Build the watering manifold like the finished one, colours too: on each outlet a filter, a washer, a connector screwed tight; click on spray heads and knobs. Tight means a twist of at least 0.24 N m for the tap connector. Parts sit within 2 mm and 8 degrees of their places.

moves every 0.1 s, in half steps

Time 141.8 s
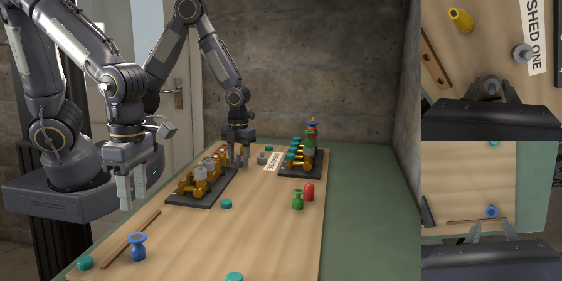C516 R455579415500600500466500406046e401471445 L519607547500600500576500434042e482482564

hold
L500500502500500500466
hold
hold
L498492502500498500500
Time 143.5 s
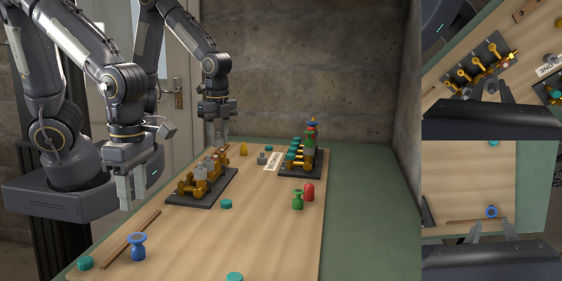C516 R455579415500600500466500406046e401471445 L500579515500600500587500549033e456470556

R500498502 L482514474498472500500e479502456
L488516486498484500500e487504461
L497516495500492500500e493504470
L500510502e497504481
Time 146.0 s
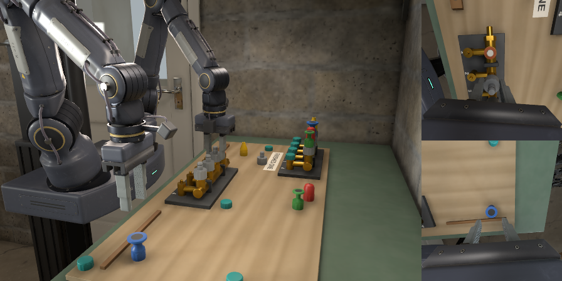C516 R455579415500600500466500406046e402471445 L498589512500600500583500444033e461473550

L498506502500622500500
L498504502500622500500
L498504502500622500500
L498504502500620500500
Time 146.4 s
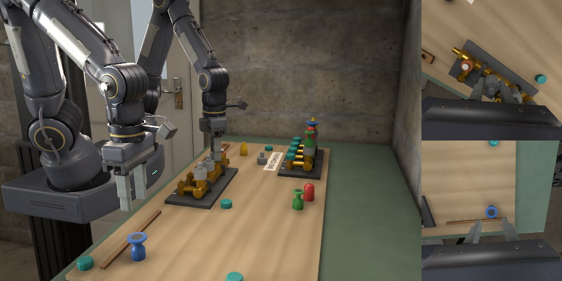C516 R455579415500600500466500406046e402471445 L498589512500600500508500400033e467474556

L498504502500620500500
L498504502500622500500
L498504502500620500500
L498504502500618500500
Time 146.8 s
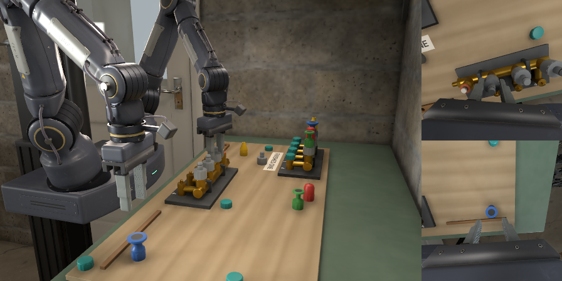C516 R455579415500600500466500406046e402471445 L498589512500600500427500431033e472476561

L498504502500620500500
L498504502500622500500
L498504502500622500500
L497504504500622500500
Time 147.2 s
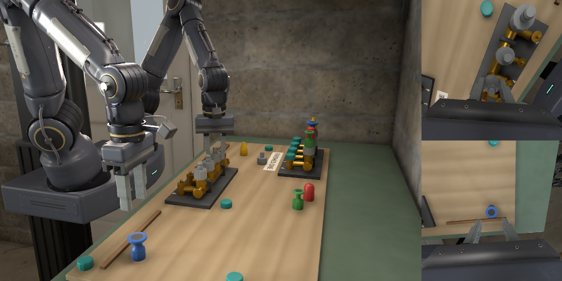C516 R455579415500600500466500406046e402471445 L498589512500600500401500514033e477478566

L497504504500618500500
L497504504500618500500
L497504504500620500500
L499504504500622500500
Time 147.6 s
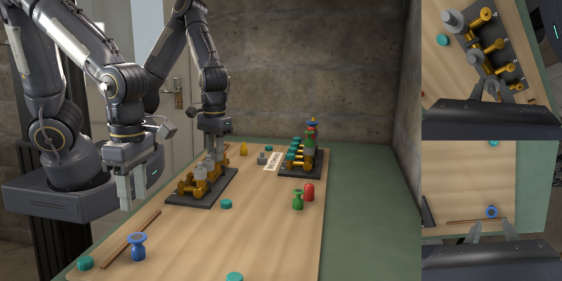C516 R455579415500600500466500406046e402471445 L498589512500600500448500586033e481481570

L499504504500620500500
L499504504500620500500
L500504502500620500500
L500504502500622500500
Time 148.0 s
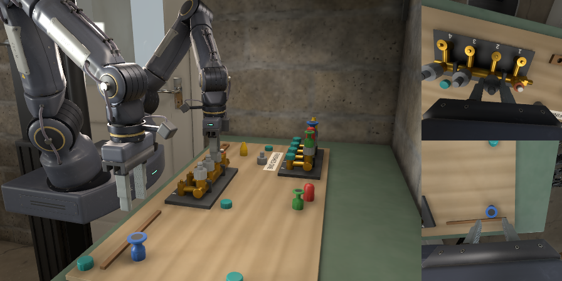C516 R455579415500600500466500406046e402471445 L498590512500600500535500594033e486484574

L500504502500620500500
L500504502500604498500
L500504502500586498500
L500504502500550500500
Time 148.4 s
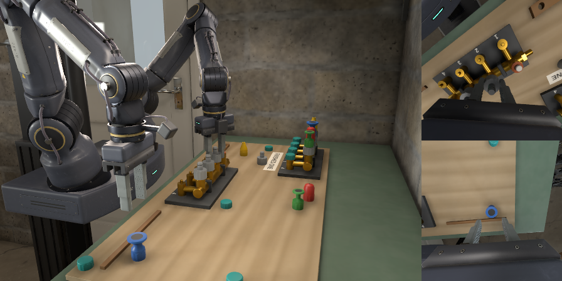C516 R455579415500600500466500406046e402471445 L498590512500600500587500549033e490488577

hold
hold
hold
L500502502500502498512
hold
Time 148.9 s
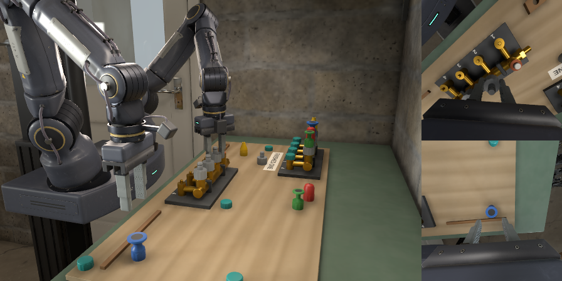C516 R455579415500600500466500406046e402471445 L498590512500600500589500546033e490489578

L500502502500500500500
hold
hold
hold
L498498500500482498500
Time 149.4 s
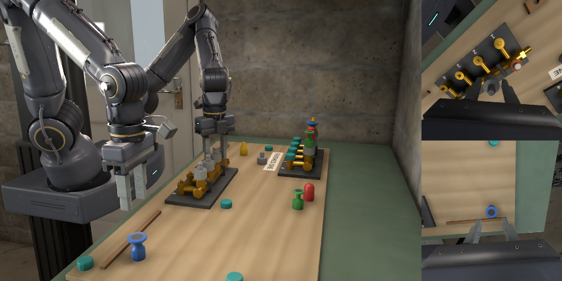C516 R455579415500600500466500406046e401471445 L498590512500600500589500546045e490489578

L498498500500448500500
L498498500500416500500
L500498502500396500500
L500496502500384500500
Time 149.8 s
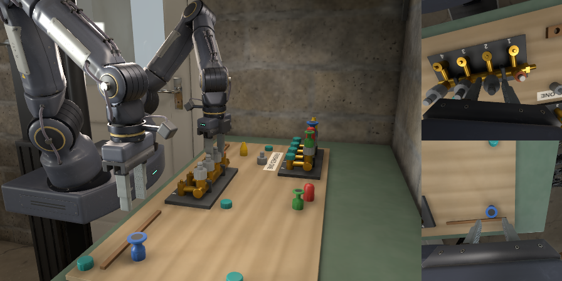C516 R455579415500600500466500406046e401471445 L498590512500600500551500586045e487486575

L498496500500380500500
L498498500500380500500
L500498502500384500500
L500498502500382500500
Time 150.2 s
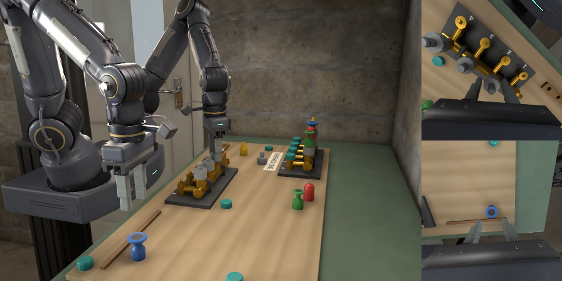C516 R455579415500600500466500406046e401471445 L498590512500600500465500594045e482482571

L500498502500382500500
L498500502500380500500
L498500502500380500500
L498500502502382500500
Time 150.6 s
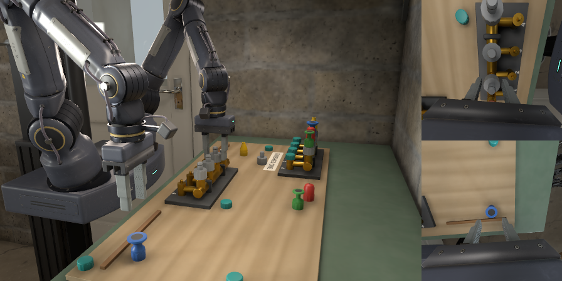C516 R455579415500600500466500406046e401471445 L498590512500600499405500531045e478479567

L500498502500380500500
L500498500500384500500
L498498502500380500500
L498500502500380500500
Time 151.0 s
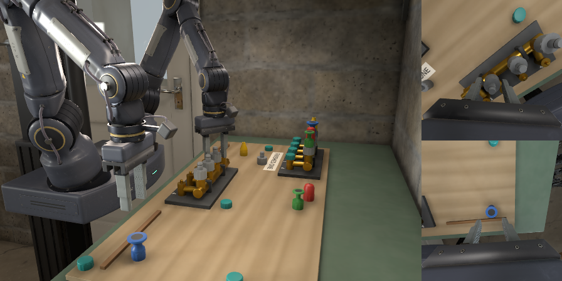C516 R455579415500600500466500406046e402471445 L498589512500600500416500445045e473476563

L498500502500382500500
L498500502500384500500
L500498502500384500500
L500498502500382500500
